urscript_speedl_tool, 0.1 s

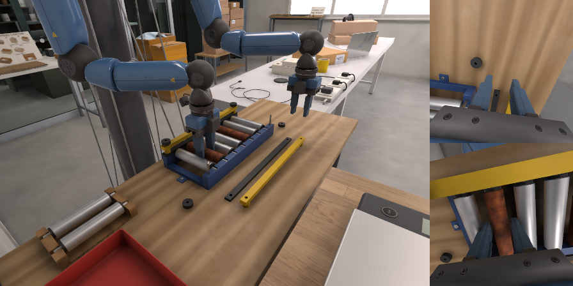R -44 386 598, 0 100 0, 63 0 78, 37. L 286 350 772, 0 100 0, 78 0 -62, 34. Base. Camera 435, -2 52 85, 100 4 0

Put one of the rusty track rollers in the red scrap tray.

speedl(in_tool([0.007, -0.002, 0.004, 0.00, 0.00, 0.00]), a=5) # right
rq_move(205) # right
speedl(in_tool([0.000, 0.000, 0.000, 0.00, 0.00, 0.00]), a=5) # left
rq_move(161) # left
set_base([0.000, 0.000, 0.00])
